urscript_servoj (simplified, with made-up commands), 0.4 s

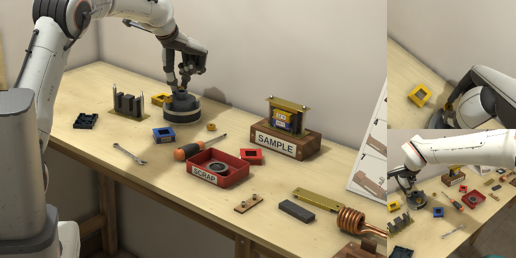R joints 29 31 78 -24 41 12, 713 -376 86, 1 1 -100, 73 -68 0, 8, tips 21 46 177, 22 88 178, 9 62 104, -14 57 92, -30 56 83. Torso joints 371. Base. Camera -1066 -262 799, 90 -8 -43, -8 -100 1
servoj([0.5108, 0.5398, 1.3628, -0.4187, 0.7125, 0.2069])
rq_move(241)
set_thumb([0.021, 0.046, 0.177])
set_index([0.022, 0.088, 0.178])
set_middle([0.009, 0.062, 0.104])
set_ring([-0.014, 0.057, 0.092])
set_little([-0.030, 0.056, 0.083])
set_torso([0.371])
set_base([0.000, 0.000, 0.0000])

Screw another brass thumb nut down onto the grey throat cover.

servoj([0.4121, 0.6167, 1.2417, -0.8743, 1.0541, 0.8352])
rq_move(255)
set_thumb([0.023, 0.059, 0.173])
set_index([0.024, 0.076, 0.174])
set_middle([0.009, 0.061, 0.097])
set_ring([-0.014, 0.058, 0.086])
set_little([-0.029, 0.058, 0.077])
set_base([0.000, 0.000, -0.0003])
